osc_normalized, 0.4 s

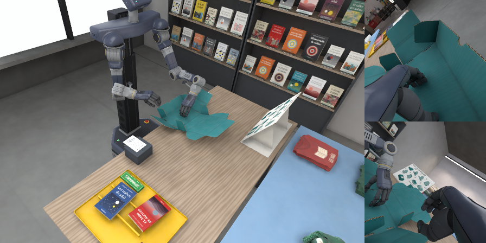R 450 -225 181, 52 33 -79, 60 51 61, 24, tips 16 31 123, 21 68 124, 4 72 125, -12 73 122, -28 76 109. L 508 15 17, 1 0 -100, -5 100 0, 69, tips 15 -4 125, 21 -88 126, 4 -90 125, -12 -92 122, -28 -93 108. Base. Camera 1273 -1070 1088, -44 61 -66, 77 63 7

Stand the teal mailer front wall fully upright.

[0.200, 0.129, -0.031, -0.253, 0.202, 0.300, 0.25, -0.002, -0.054, 0.014, 0.002, 0.025, 0.008, 0.000, 0.009, 0.003, 0.000, 0.000, 0.000, 0.000, 0.000, 0.000, 0.002, -0.002, -0.001, 0.000, 0.000, 0.000, -0.48, 0.000, 0.000, 0.000, 0.000, 0.000, 0.000, 0.000, 0.000, 0.000, 0.000, 0.000, 0.000, 0.000, 0.000, 0.000, 0.000, 0.000, 0.000]
